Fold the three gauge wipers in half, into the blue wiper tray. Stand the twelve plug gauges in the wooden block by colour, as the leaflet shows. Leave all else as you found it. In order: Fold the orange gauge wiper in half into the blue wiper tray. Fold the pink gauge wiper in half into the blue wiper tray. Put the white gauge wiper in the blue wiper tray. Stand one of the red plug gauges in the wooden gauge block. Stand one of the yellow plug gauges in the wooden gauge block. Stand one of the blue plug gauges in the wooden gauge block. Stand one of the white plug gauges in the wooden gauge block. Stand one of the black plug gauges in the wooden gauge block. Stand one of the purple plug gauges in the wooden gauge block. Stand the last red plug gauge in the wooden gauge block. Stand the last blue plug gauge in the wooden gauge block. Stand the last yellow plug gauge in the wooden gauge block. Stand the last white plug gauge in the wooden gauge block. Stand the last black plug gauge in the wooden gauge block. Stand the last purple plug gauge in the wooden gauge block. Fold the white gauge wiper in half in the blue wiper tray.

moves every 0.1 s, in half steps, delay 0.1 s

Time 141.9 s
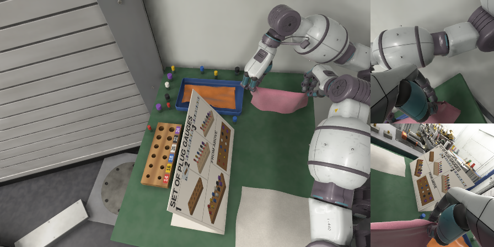C557 R542692411495600506424500435000t522551651i530569654m506565653e658694422 L590692399482596523499524403000t522450652i530431654m506434653e564679257

R494484495 L497484495503502502500
R497492498 L498492499
Re497504495
R500500500502500501500
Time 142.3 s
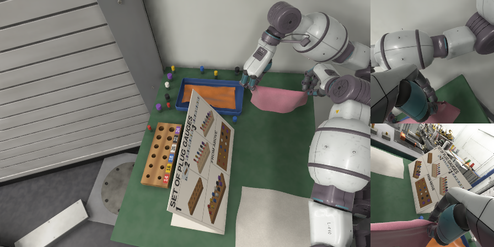C557 R541689410495600506423500436000t522551651i530569654m506565653e656693422 L589689398481595525497525403000t522450652i530431654m506434653e563677255

hold
hold
hold
hold
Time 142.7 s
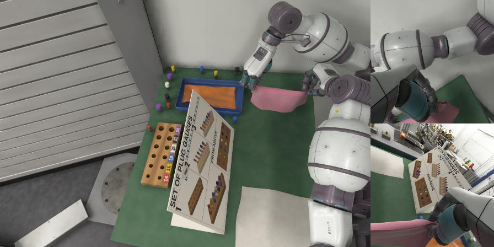C557 R541689410494600507423500436000t522551651i530569654m506565653e656694421 L589689398481595525497525403000t522450652i530431654m506434653e563677255

hold
hold
hold
hold
